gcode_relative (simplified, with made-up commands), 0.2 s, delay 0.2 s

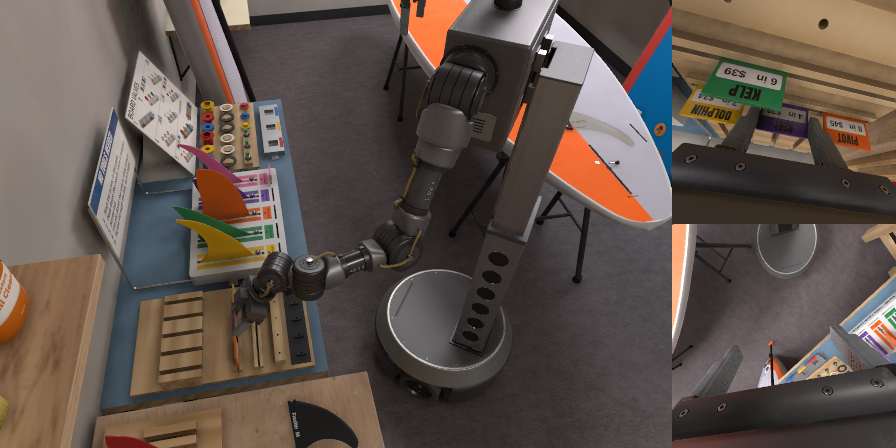R 302 -96 507, 0 0 -100, 0 100 0, 110. L 417 693 39, 45 34 -83, -61 80 0, 59. Base. Camera -126 1166 1105, 32 -60 -73, -89 -46 -1

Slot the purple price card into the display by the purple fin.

T2 G91 G1 X0.4 Y-1.0 Z29.4 A0.0 B0.0 C0.0 S55.6
